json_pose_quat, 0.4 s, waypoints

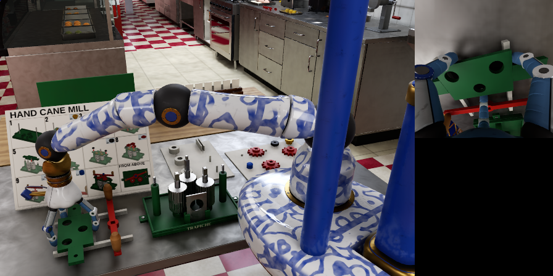R 463 498 23, 1 0 -100, 51 -86 1, 104, tips 0 -58 147, 51 29 147, -56 32 147. Base. Camera -417 630 689, 75 -49 -44, -55 -83 -1
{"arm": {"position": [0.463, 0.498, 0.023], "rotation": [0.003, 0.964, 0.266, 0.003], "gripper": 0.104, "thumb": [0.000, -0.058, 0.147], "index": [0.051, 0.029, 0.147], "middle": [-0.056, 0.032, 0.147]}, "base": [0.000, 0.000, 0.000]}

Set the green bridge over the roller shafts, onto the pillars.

{"arm": {"position": [0.462, 0.498, 0.023], "gripper": 0.080, "thumb": [0.000, -0.032, 0.145], "index": [0.012, 0.008, 0.138], "middle": [-0.013, 0.008, 0.139]}}
